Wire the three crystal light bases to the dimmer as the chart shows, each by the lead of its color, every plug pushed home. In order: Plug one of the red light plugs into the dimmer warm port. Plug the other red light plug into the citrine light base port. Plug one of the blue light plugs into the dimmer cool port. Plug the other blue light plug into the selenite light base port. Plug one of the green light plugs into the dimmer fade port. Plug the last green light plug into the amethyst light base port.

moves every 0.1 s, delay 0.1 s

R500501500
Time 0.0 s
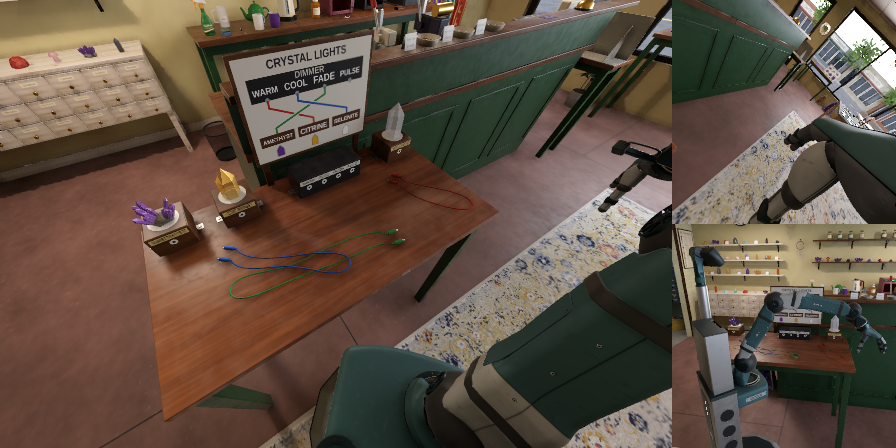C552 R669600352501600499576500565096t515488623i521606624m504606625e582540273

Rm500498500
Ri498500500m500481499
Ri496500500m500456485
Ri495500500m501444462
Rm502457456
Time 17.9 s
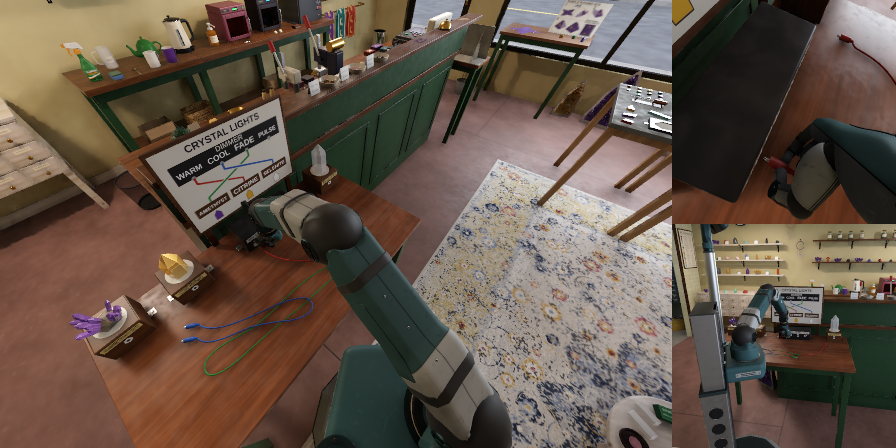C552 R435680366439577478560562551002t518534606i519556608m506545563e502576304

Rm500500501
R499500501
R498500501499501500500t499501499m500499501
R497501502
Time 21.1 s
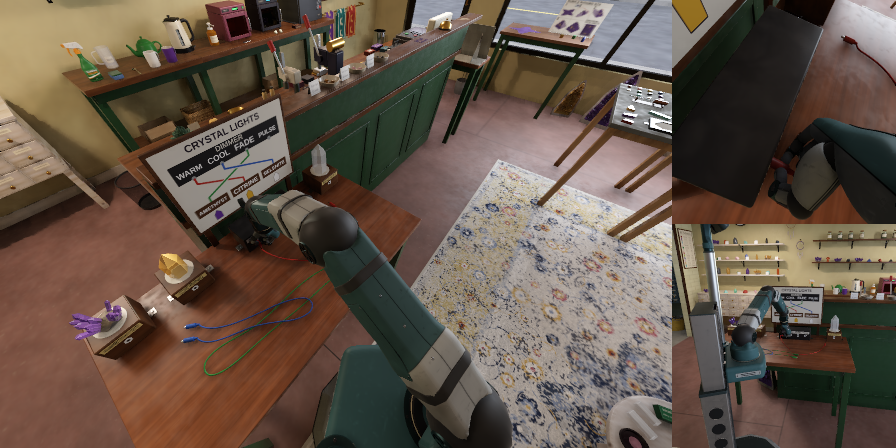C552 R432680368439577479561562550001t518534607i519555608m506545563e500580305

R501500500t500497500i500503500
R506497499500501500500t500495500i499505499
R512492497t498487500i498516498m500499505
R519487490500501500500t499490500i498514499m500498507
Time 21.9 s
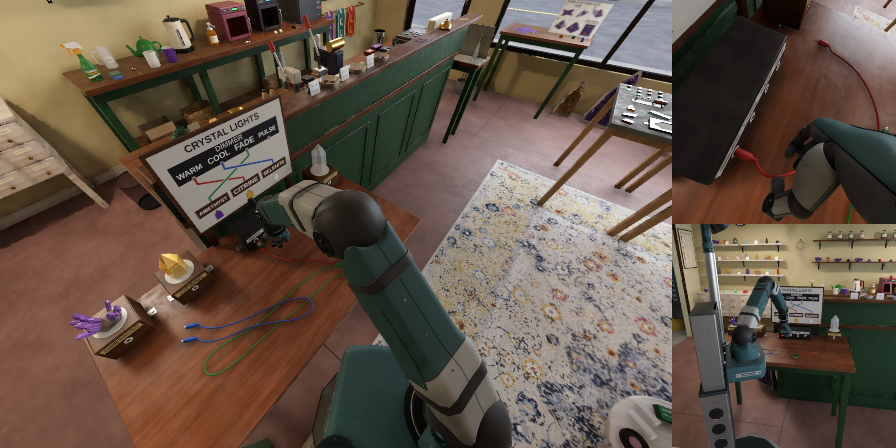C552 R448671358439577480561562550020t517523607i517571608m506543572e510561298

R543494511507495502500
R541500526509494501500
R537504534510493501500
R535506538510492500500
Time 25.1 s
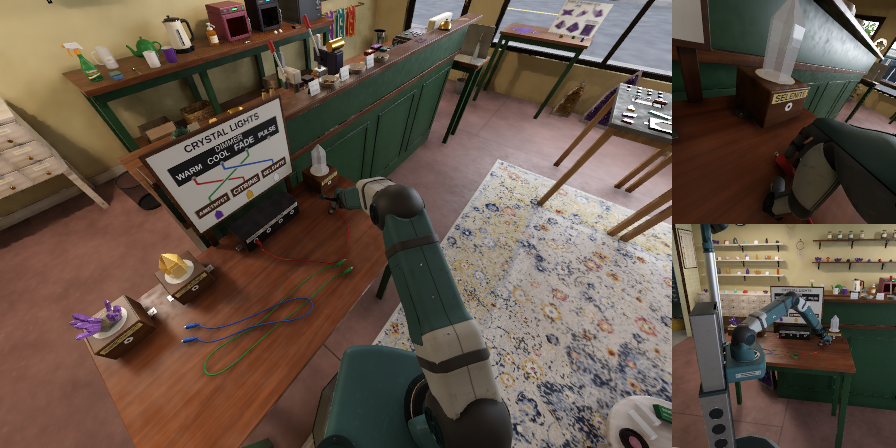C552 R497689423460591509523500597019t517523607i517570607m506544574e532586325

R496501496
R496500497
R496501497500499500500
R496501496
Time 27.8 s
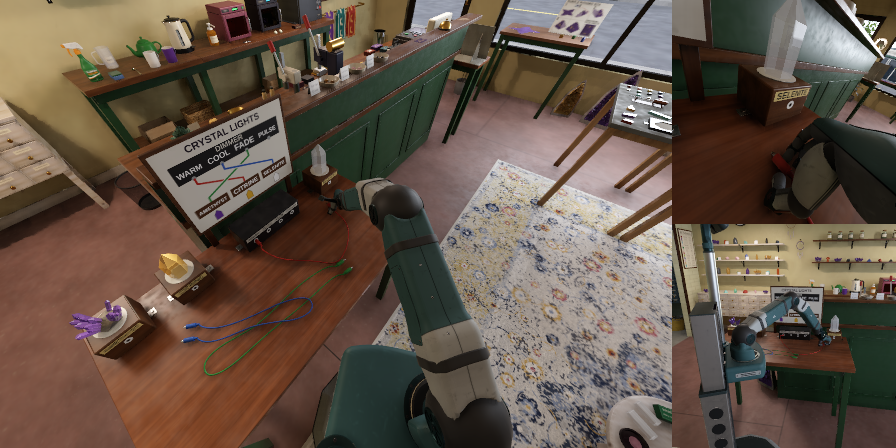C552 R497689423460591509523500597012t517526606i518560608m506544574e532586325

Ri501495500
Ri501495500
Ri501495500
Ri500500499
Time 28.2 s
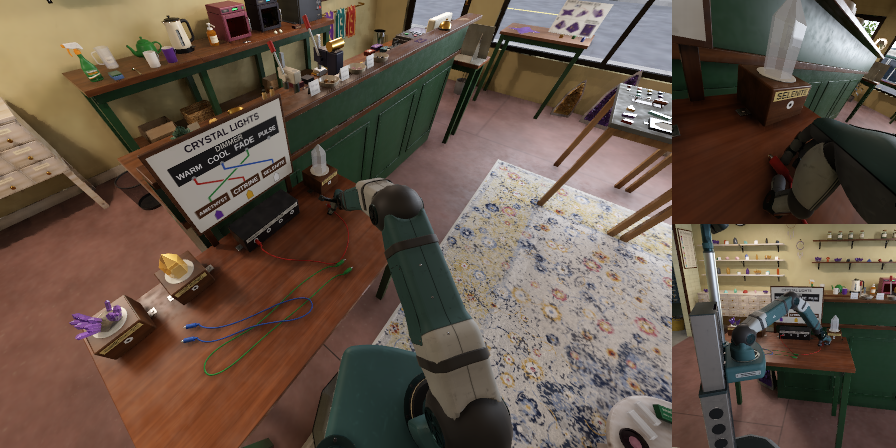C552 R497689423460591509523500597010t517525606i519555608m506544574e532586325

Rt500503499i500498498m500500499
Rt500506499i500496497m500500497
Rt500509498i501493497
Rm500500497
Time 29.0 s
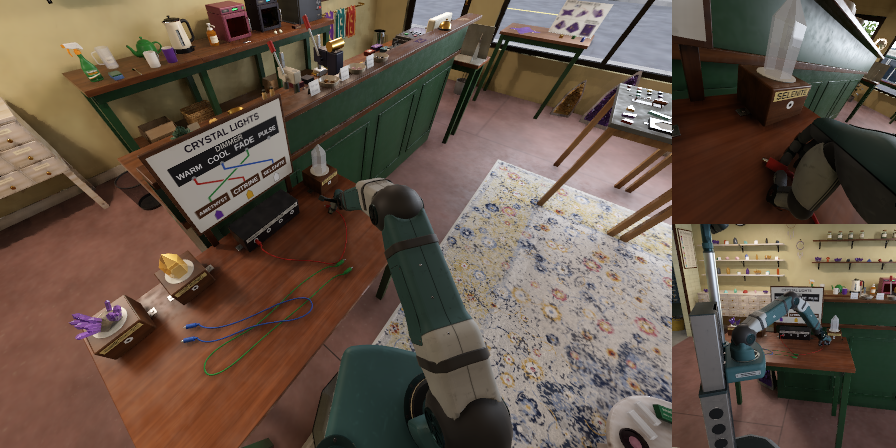C552 R497689423460591509523500597003t517530606i519553608m507544569e532586325

R500496500t501500500i501496498m500500497
R500488500m500500497
R497480495499500501500
R492476486498501502500t500501499m500501498
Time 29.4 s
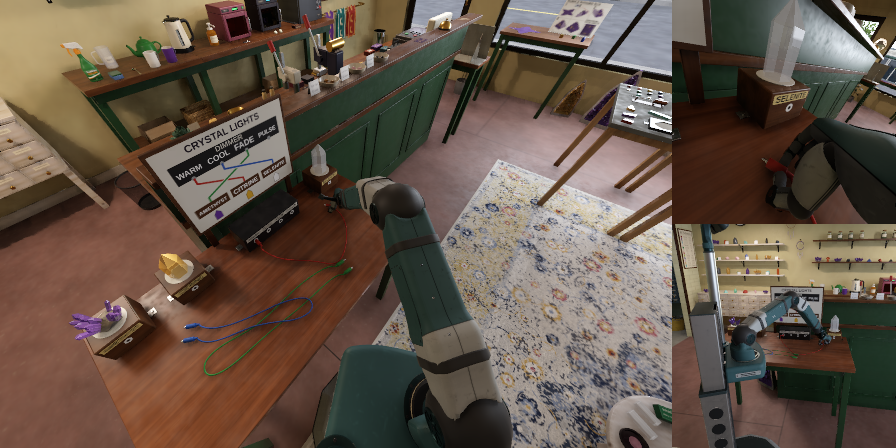C552 R497684422460591509523501597004t518529606i519552608m507544565e532582323

R484479475496503505500m500501499
R477489465494504507500
R473496460492505507500t500502499i501495497
R471499457491505507500t500503499m500500499
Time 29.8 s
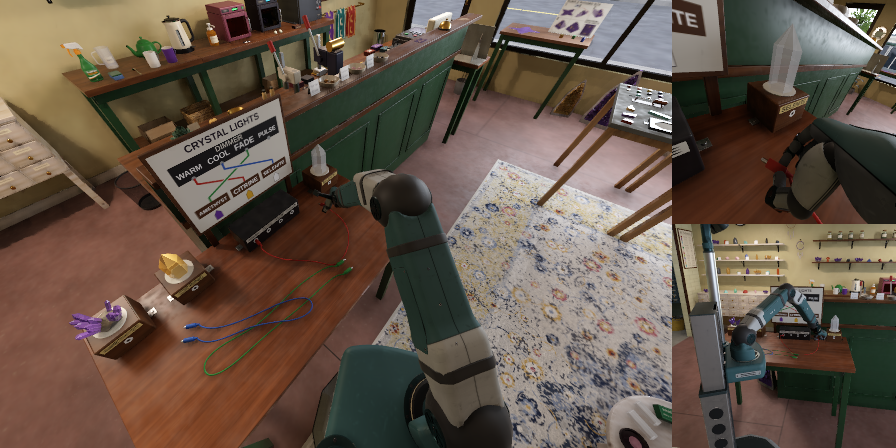C552 R488678408452588505529511595004t518529606i519552608m507545564e529571316

R471500457492505507500t500504498i501494496
R471501457492505507500t500504498i501493495
R470501457492504506500t500503498
R470501456491504506500
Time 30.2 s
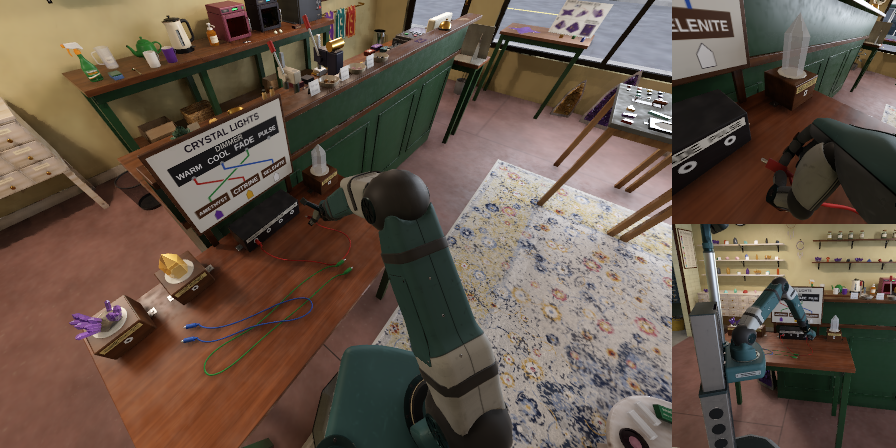C552 R477677391444583499533524591003t517531606i520553608m507545563e523564309

R470500456491504506500t500504498i501491495
R470500457491504505500
R470501457491504504500
R470501456492503504500t501503497
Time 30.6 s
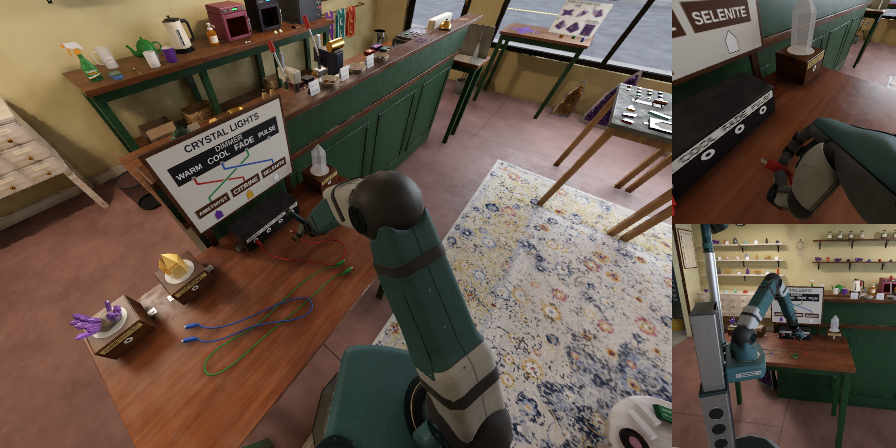C552 R464677372437577493537538585003t517531607i521553609m507545563e518559302

R470500456492503504500t501501497i500492494
R470500456491503503500t501501498i500493495
R470501456491503502500i500492494
R470500456492503502500t501503498i501491494
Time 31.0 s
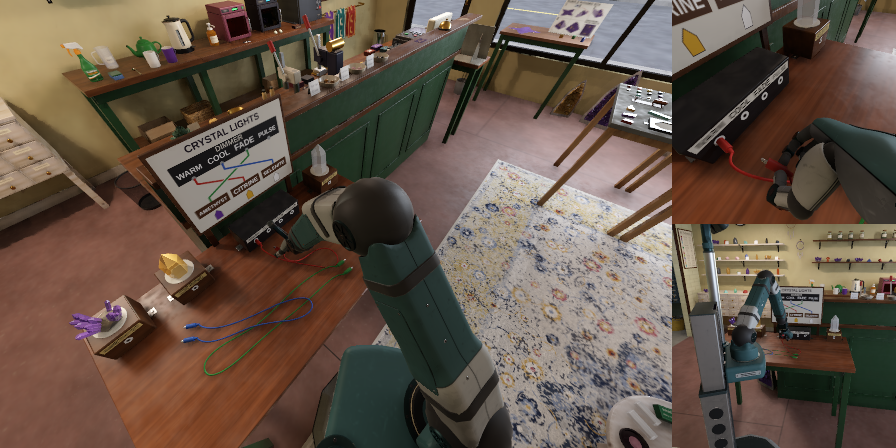C552 R452676353433573487539550578003t517531606i520553608m507545563e512556294

R470500456492503502500
R470500456492503501500i502492495
R470500456492503500500t500502498i502493495
R470500455492503500500i501492495
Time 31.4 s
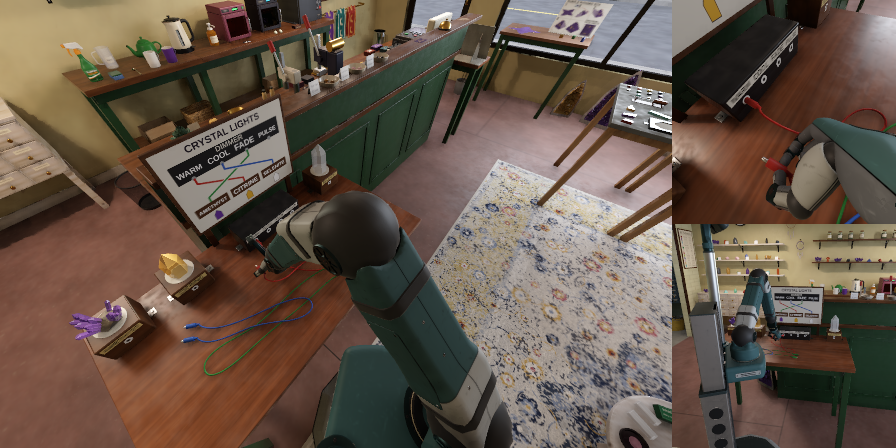C552 R439676334430569481541560569003t518531606i520553608m507545563e506555286

R470500455493502500500
R471500457493502499500t500501499i500493495
R473500460494503499500i502492495
R476500464495502499500i502493496
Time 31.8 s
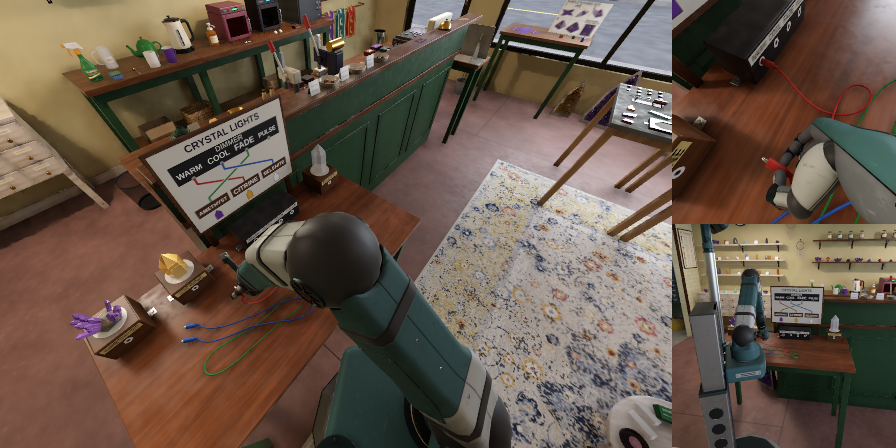C552 R427675316430567477544567560003t518531606i519553608m507545563e500555278

R481500470496502499500t500500499i501494496
R485500477497502499500t500500499i499495496
R490501484498501499500t500500499i499495497
Ri499496497m500500501
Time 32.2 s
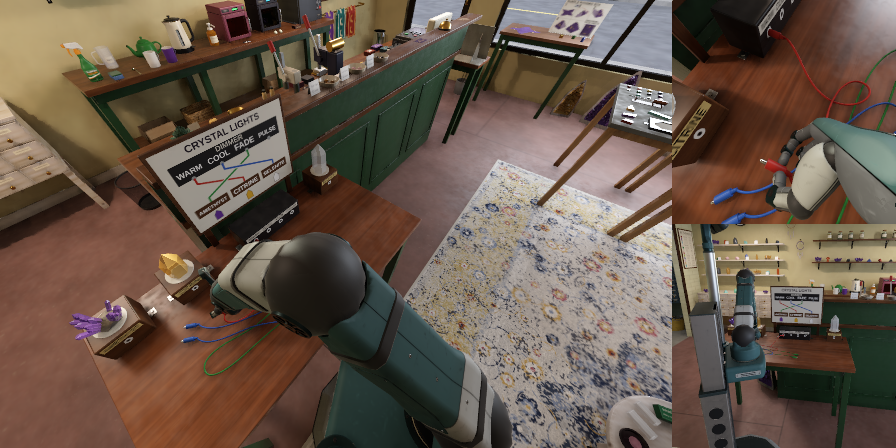C552 R419675304430567475547569555004t517529606i520552607m507545563e497556274

R499501498
hold
R500501499500500500500
R494503504
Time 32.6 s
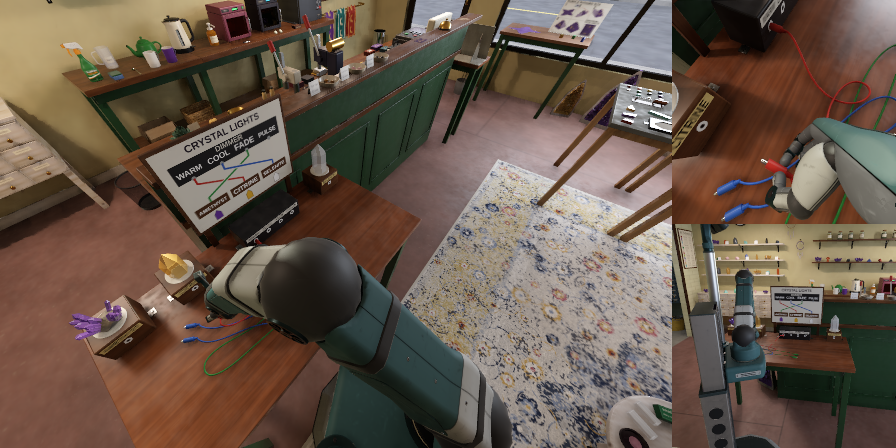C552 R418675303430567475547570554005t517529606i519552607m507545564e497556273

R485506513
R476509520501500500500
R470511525
R469510525501500501500
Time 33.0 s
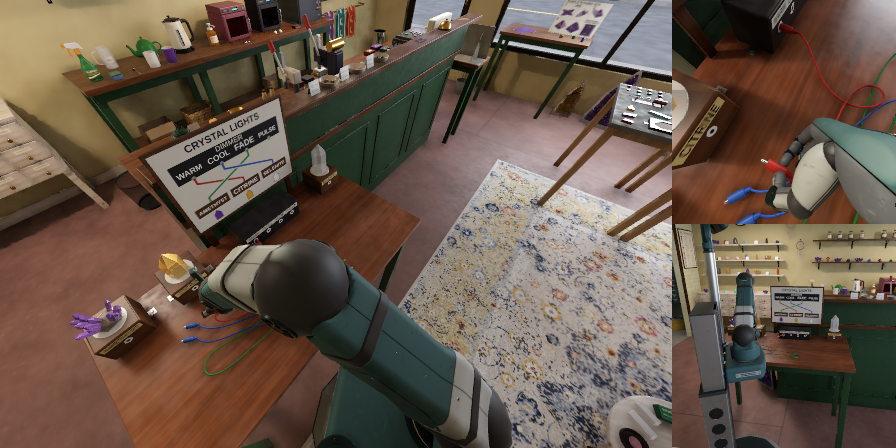C552 R410678309430567475547569555005t517529606i519552607m507545564e491565277

R472508523t500502499i501495497
R478505519t500503499m500500499
R484503515t500504498i501494496
R491501509i502493496
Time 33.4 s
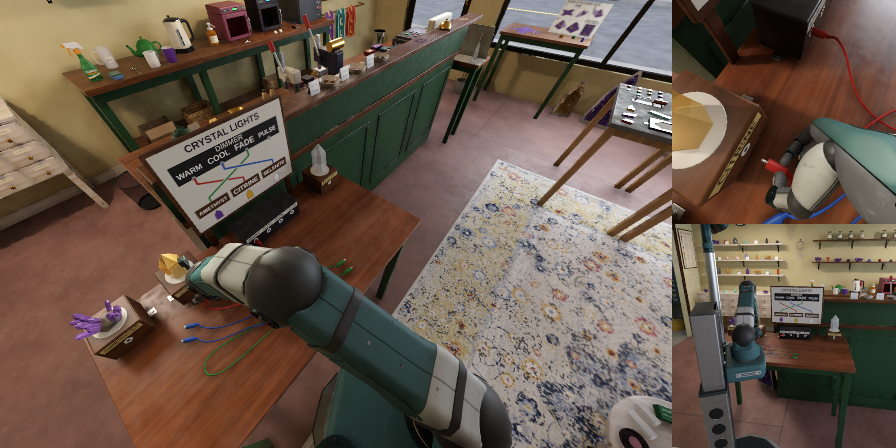C552 R399681318430567475547569555004t517530607i519552608m507545563e486574281

R496501504t501504498i502492495
Rt500501499i501493496
Rt500499499i497496497
Rt501500498i496495496
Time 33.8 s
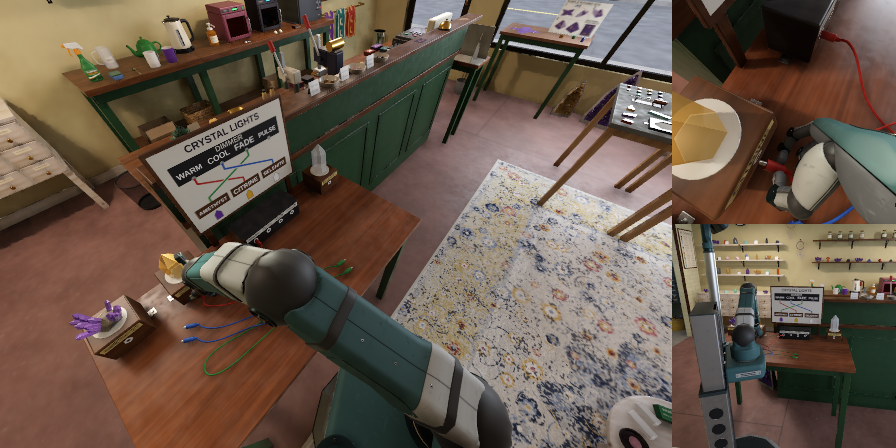C552 R397681320430567476547569555004t517530607i522552608m507545563e486575282

R501500500i500496497m500500501
hold
R500501500500500500500
R499501502
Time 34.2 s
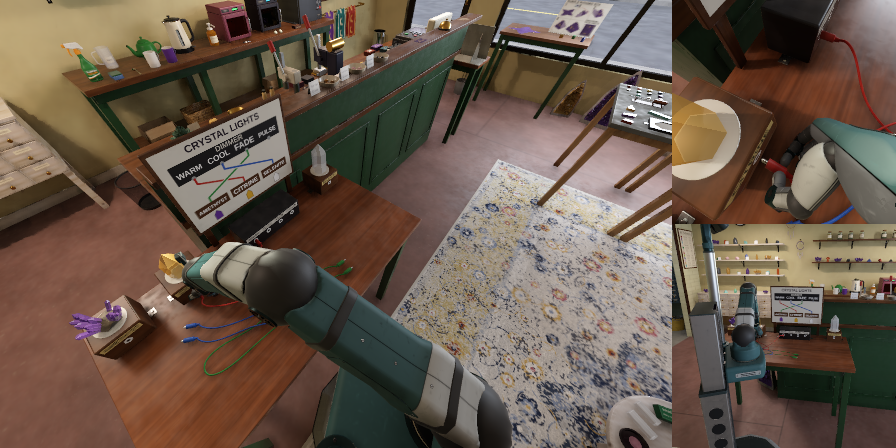C552 R397681320430567476547569555005t518529606i520552607m507545564e486575282

R498500503
R498500503
R498501502
R497501502
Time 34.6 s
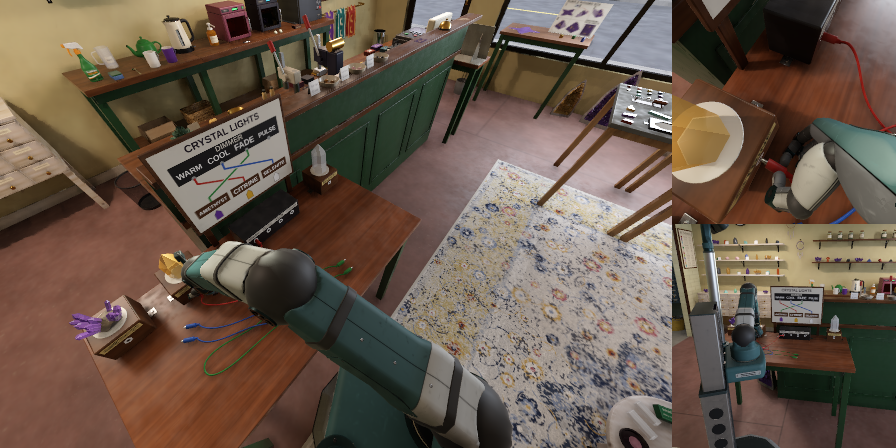C552 R397680321430567476547569555005t518529606i520552607m507545564e485576282

R497500502
R498500502
hold
Rt500502499i500495497
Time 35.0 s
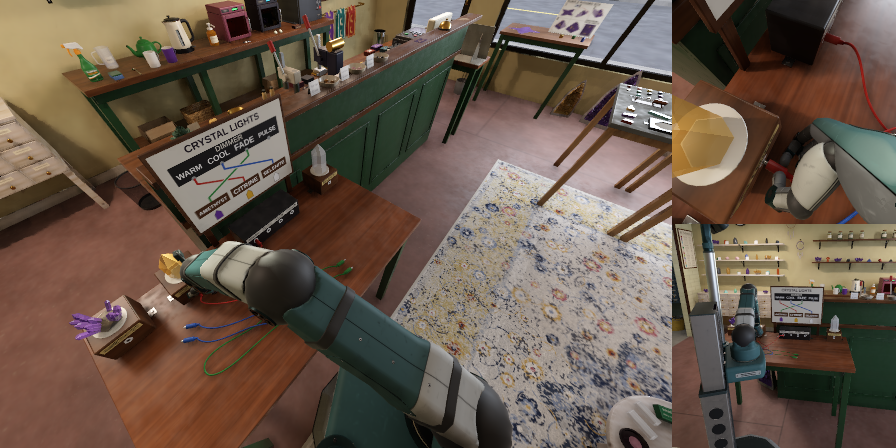C552 R396680322430567476547569555005t518529606i520552607m507545564e485577283

Rt500503499i500494497m500500499
Rt500506498i501492495
R498501501500499500500t501510495i502489492
R497501502t501511494i503486490
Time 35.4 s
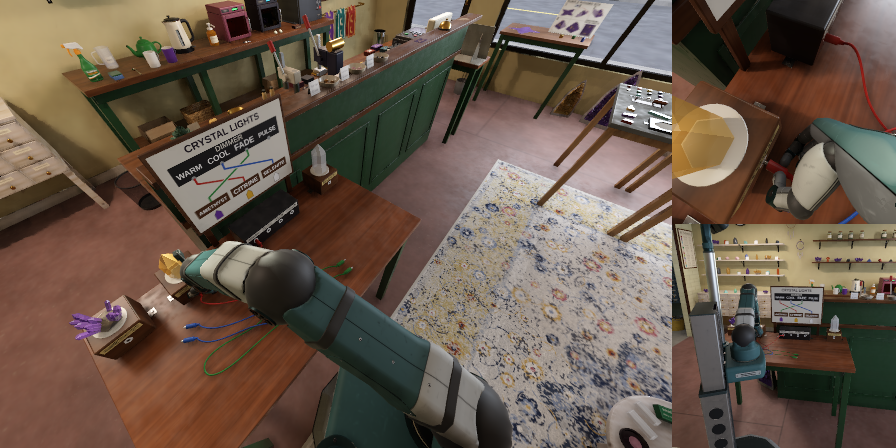C552 R396680322430567476547569556003t517531607i520553608m507545563e485577283

R496500503500500500500t502512492i503483487
R495499503t502512492i503482486
R495500503
R494501504i504483487
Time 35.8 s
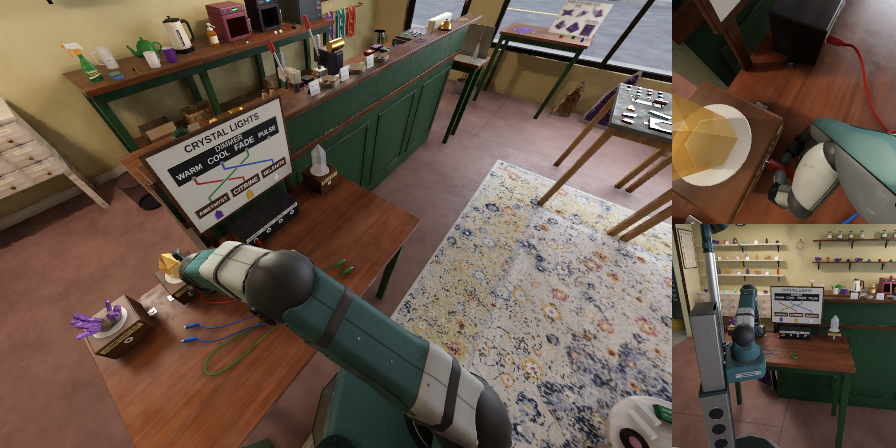C552 R395680323430567476547569556002t517532607i519554609m507545563e484578283

R494501505
R495501504
hold
hold
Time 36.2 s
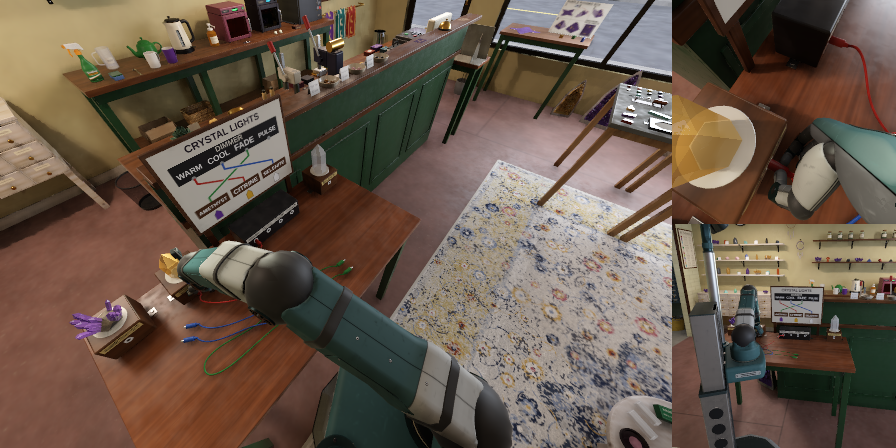C552 R394680323430567476547568556002t517533607i519554609m507545563e484579284

R497501501
R499501500
R501501498
R503501497
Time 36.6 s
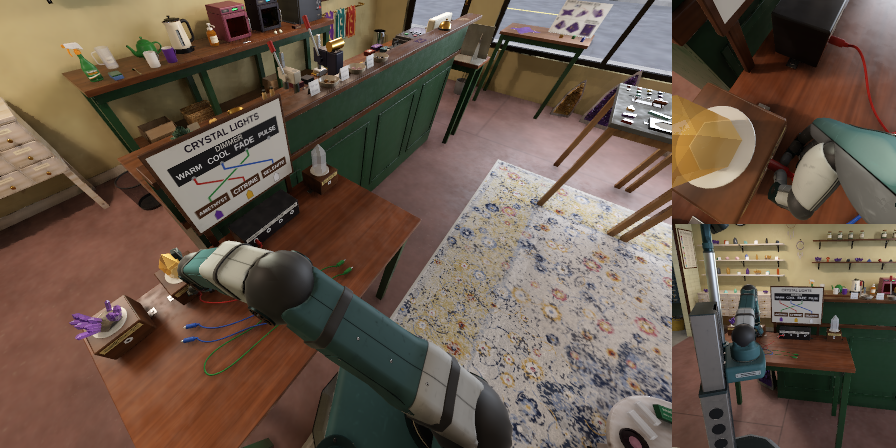C552 R394680323430567476547569556002t518533607i519554609m507545563e485578283

Ri504482485
R503501498
hold
hold
R501501500t500506497i502490493
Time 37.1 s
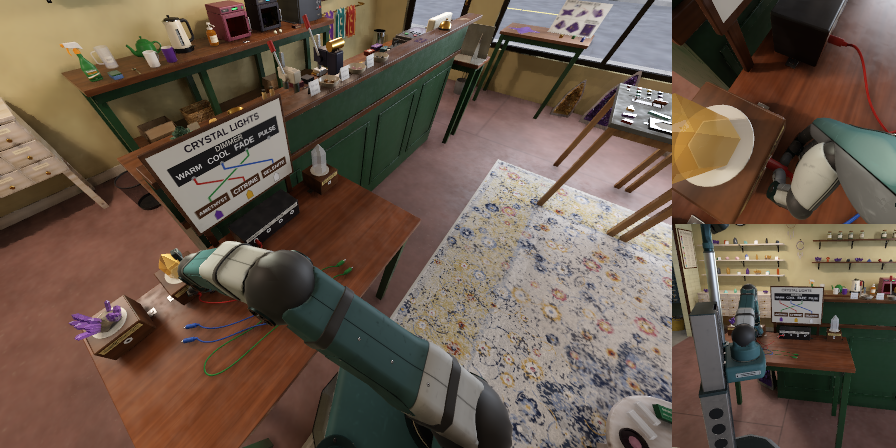C552 R395680322430567476547569556002t519533607i519554609m507545563e485577283

Rt499500500i500499500
R501500500t500498500i500502500
Rt501495501i500504500
R506497499t499489499i499514499m500499503
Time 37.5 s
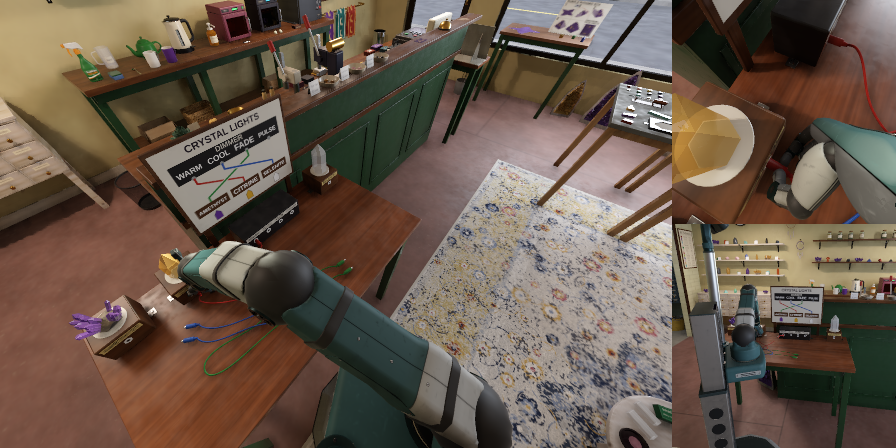C552 R394680322430567476547569556004t518531608i519555609m507545563e485577283

R513493498t497483502i497525498m500500506
R519488491t497482510i497528510m500500506
R524486483500499500500t496486510m500500506
R527483475501496500500i499509509m500500505
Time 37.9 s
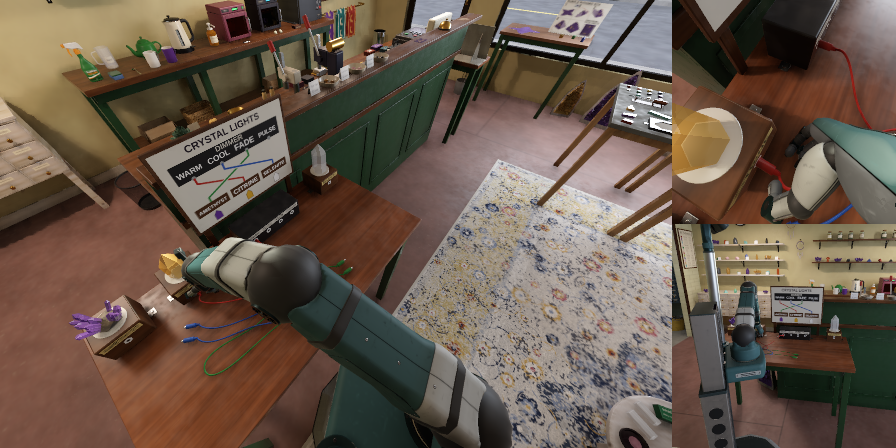C552 R401676320430567476546569556035t516513614i516582615m507544569e490568280

R528481472503491500500m500499505
R524484477507484501500t499498501
R517488486510478502500t501499501
R510492493512476502500
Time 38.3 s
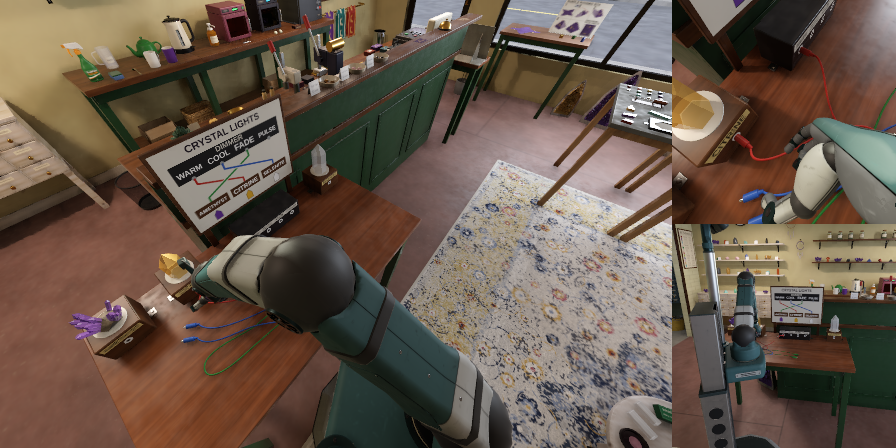C552 R412668310434568468534565569043t514508618i515587620m507543574e498556275

R507494496513476503500
R505495498514477502500
R504496500515477502500
R502496501516478502500
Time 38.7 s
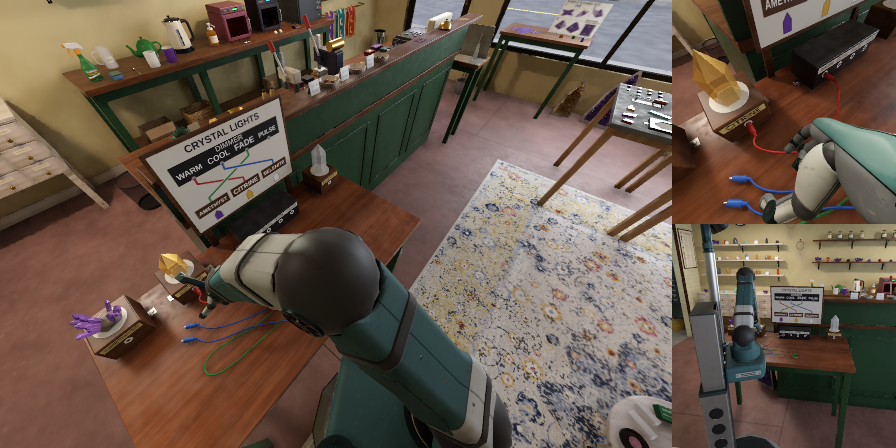C552 R416665308446574461499546589043t515507619i515587620m507543574e502552274

R502497501516478501500
R502497500516478500500
R502496500517479500500
R502496500517480500500
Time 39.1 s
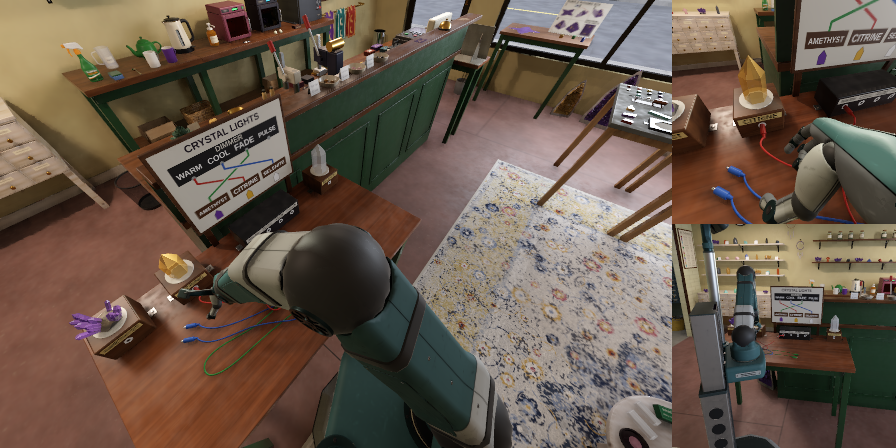C552 R417663309458584465468522592043t515507619i515587620m507543574e504551274

R502497500517481500500
R501498500516483500500
R501499500513487500500
R501499499507493500500
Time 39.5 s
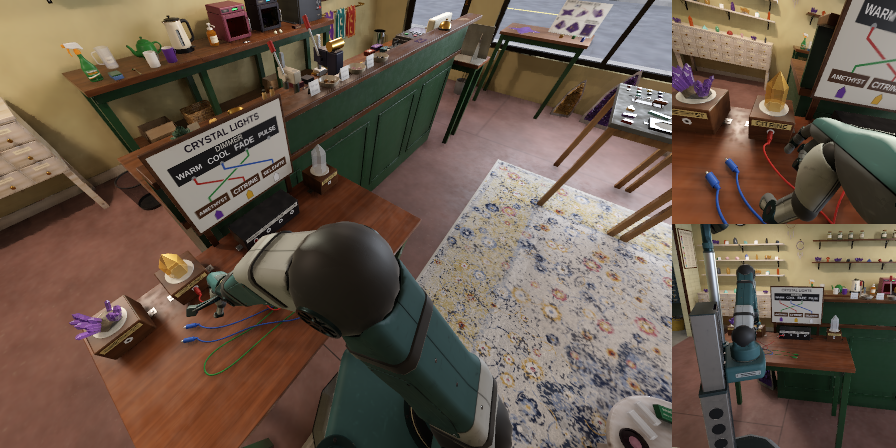C552 R418662309465590475447503585043t515507619i515587620m507543574e505550273

hold
hold
R500502500500500500500
hold
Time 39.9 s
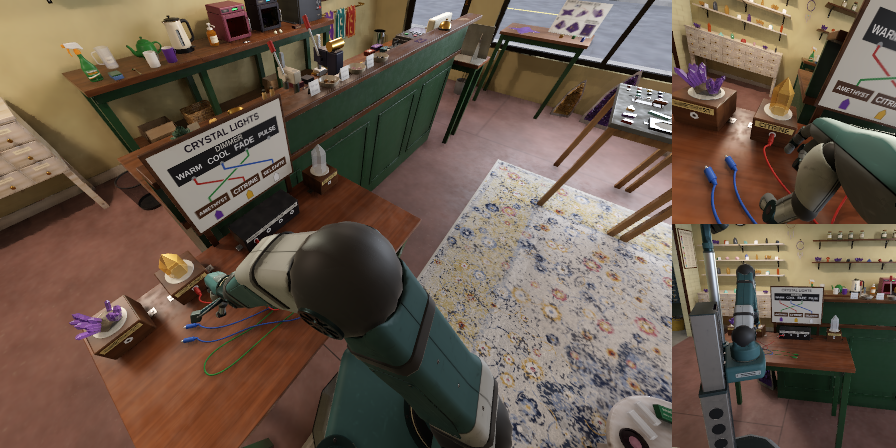C552 R418662309466591477444500583043t515507619i515587620m507543574e505550273

R500501500
B495500498
B486500496
B476500493
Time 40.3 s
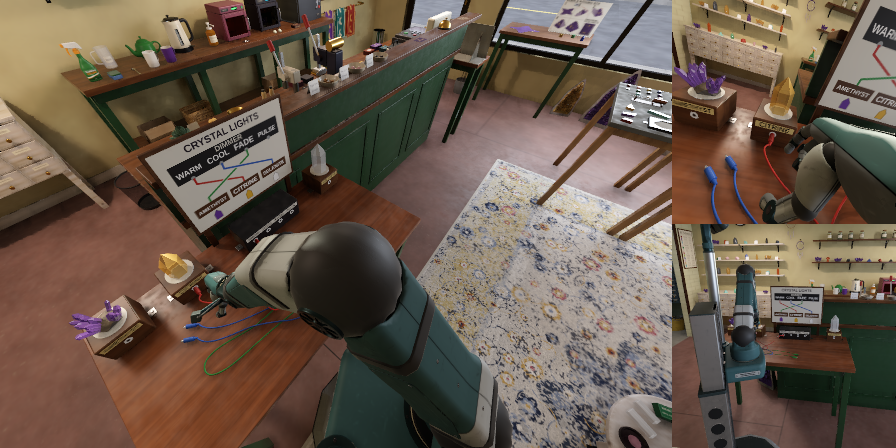C552 R418662309466591477444500583043t515507619i515587620m507543574e505550272

B467500490
B458501487
B451501485
B444501484
